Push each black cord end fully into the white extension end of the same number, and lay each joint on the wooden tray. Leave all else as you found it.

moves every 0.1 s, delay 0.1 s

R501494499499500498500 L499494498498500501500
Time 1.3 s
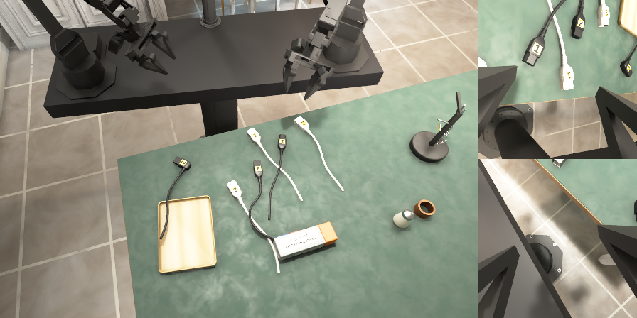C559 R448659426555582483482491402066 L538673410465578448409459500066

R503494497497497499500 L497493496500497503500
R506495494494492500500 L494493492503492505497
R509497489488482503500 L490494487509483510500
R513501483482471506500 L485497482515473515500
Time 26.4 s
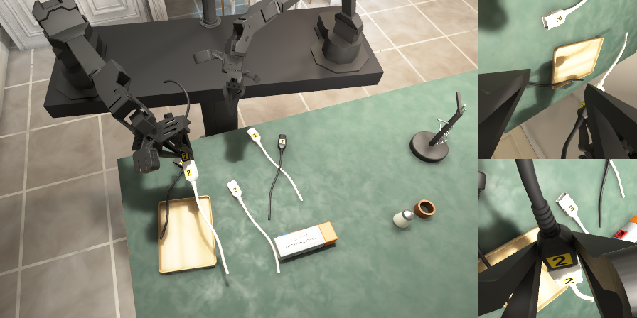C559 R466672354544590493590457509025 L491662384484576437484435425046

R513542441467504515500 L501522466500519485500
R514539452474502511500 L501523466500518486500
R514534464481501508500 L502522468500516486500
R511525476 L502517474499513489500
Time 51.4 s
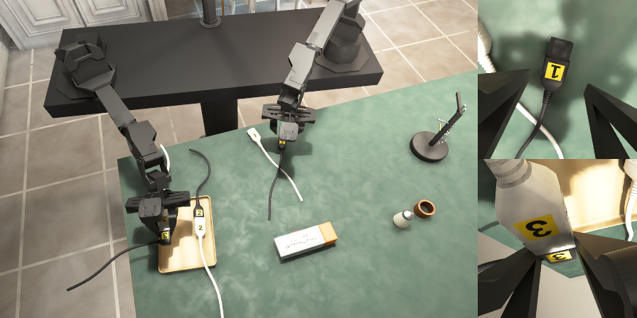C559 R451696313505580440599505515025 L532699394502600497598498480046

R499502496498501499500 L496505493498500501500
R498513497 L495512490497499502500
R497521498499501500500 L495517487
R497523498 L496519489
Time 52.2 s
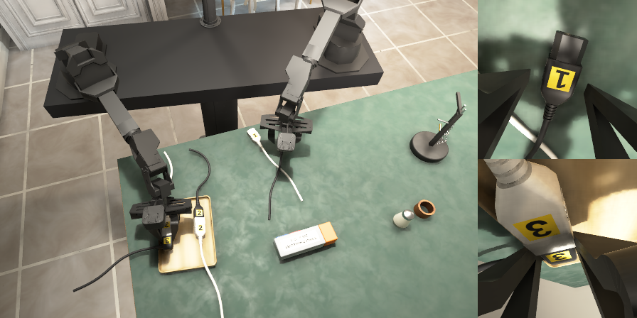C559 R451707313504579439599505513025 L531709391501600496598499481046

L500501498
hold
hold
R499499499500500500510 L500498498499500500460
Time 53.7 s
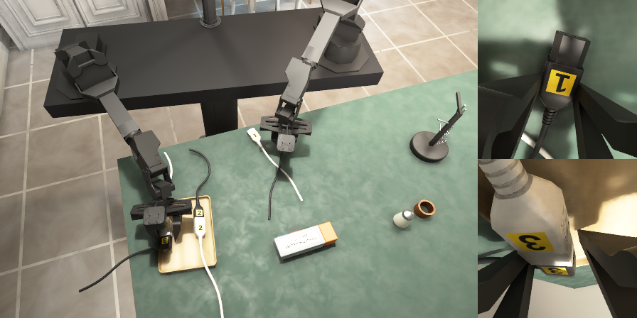C559 R451708312504579439599505514035 L531710391501600496598498481025

hold
R503450491494500495465
hold
hold
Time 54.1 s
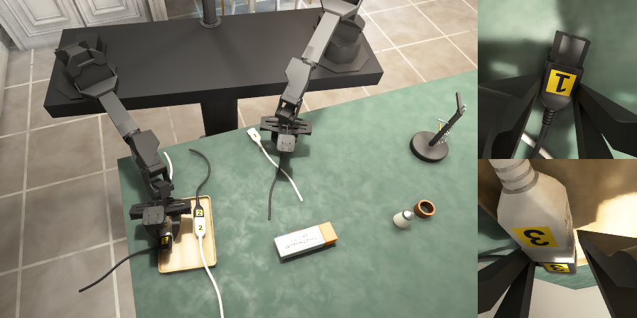C559 R450707313504580440599506514027 L531710391501600496598498481025

hold
hold
hold
hold
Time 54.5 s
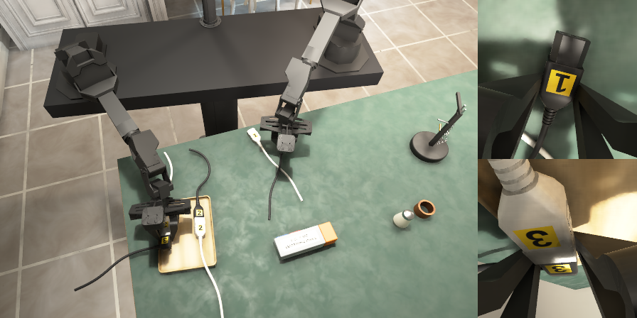C559 R450707313504580440599505514026 L531710391501600496598498481025

hold
hold
R505452493494500495500
R505450494495499495500
R507443493495495496500
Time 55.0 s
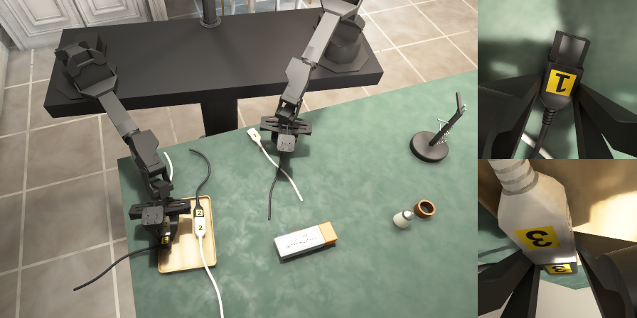C559 R450707313504580440599505514026 L531710391501600496598498481025

R510440492495490497500
R513454492496483499500
R516473492498478500500
R517484492499477500500
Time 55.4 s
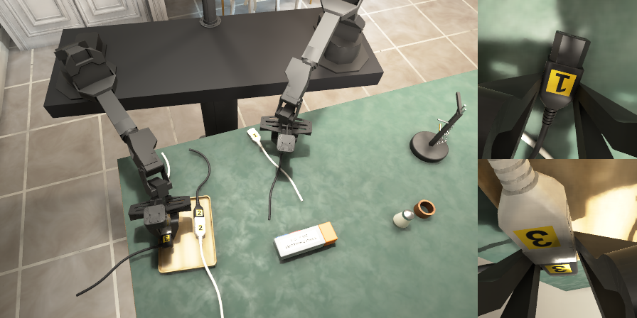C559 R452705313508582443597507523026 L531710391501600496598498481025

R517493492499479500500
R512505493500485500500
R508508494499491499500
R505505495
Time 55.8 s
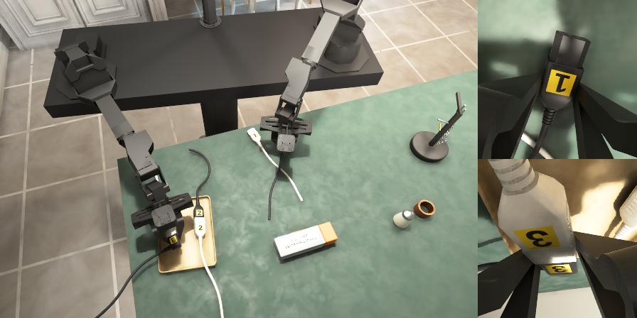C559 R456705312519583447588509546026 L531710391501600496598498481025

R503501495
hold
R501494496498500499511
R501494497499500499500
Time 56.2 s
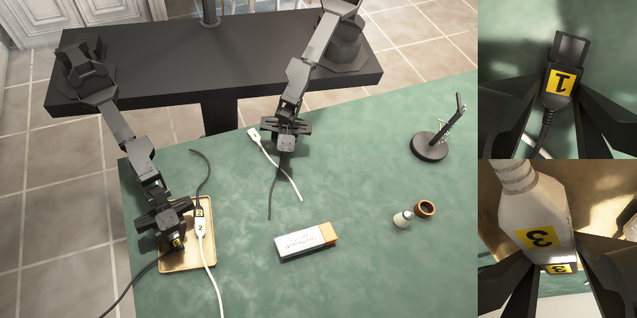C559 R457709311522583448587508549026 L531710391501600496598498481025

hold
hold
hold
R504470495496500497500 L500482497498500501500
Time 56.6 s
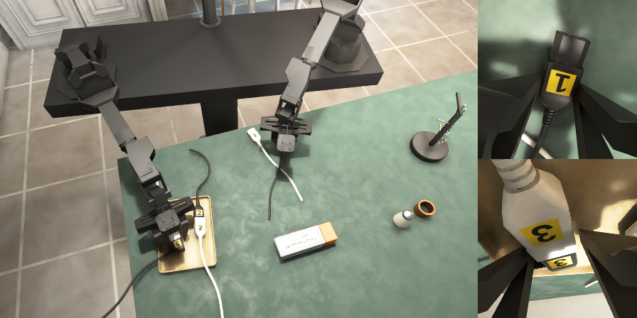C559 R457710312521583448587508549037 L531710391501600496598498481025

R506453493494500496500 L500466496496500502500
R506445494 L497449495495503503500
R504439496493500495500 L493434493494509503500
R503434498 L485434492496521503500
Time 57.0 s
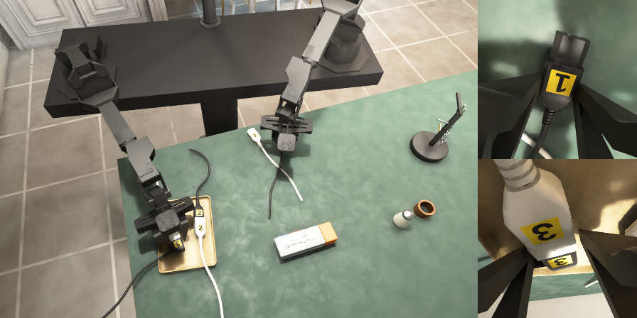C559 R457709312521583449587508549037 L532708392502600497598498480025

R503432501 L477442492498533501500
R504433506494499496500 L470448490499545500500
R507435511495497496500 L465451487499552500500
R513435518496494496500 L462461485499556500500
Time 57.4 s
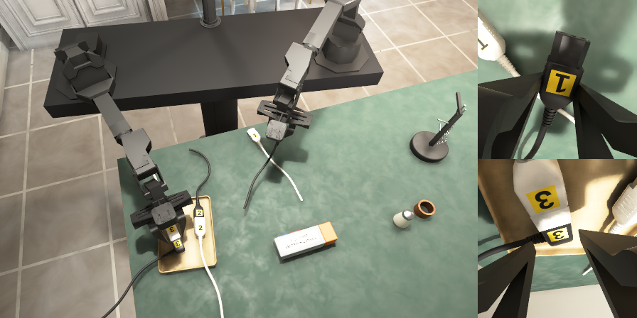C559 R456702313522582448587508549037 L528694390501600496587498451025

R519437525496491496500 L461473485500558499500
R524440531496489495500 L459483485500559499500
R527444535495487495500 L459492486500559499500
R529448537495486495500 L460502487500557499500
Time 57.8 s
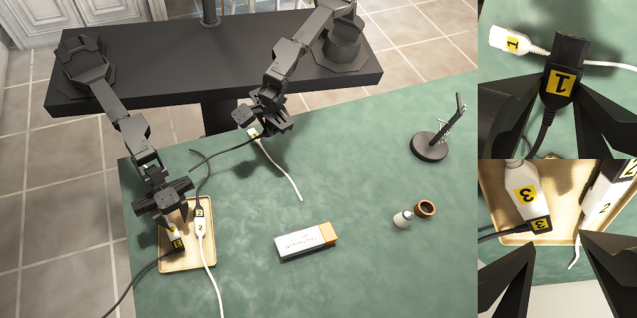C559 R460694320525583451583507555037 L517686386500600497541497409025

R530451538496486495500 L462511488500554500500
R531454537496487495500 L467519488499544500500
R530456534496488495500 L473524490498533501500
R525458528496490495500 L483524493499520501500
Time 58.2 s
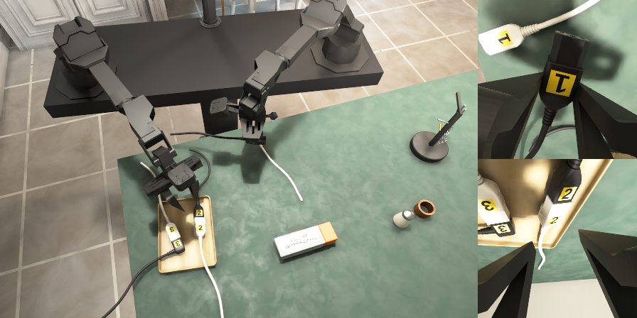C559 R468690332533583456574506567037 L506690382501600498481498402025

R519460521496492495500 L492520496499510501500
R513461512 L496510497499504501500
R508462505495497496500
L498498499
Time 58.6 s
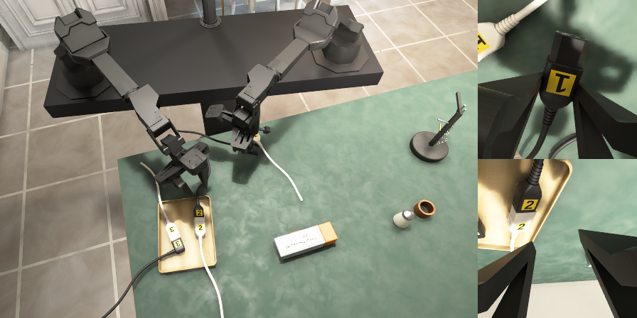C559 R473689340537583460568505574037 L502699381501600498465499406025

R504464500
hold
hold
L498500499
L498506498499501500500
